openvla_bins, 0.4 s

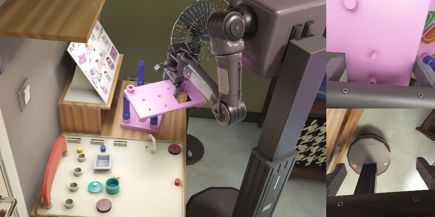R 349 -404 1762, -7 77 63, 85 -29 44, 110. L 32 -90 1698, -14 69 71, -43 -69 58, 95. Base. Camera 1995, 7 -77 -63

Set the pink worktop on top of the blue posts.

128 128 128 128 128 128 255 106 89 159 128 90 83 190 128 128 128
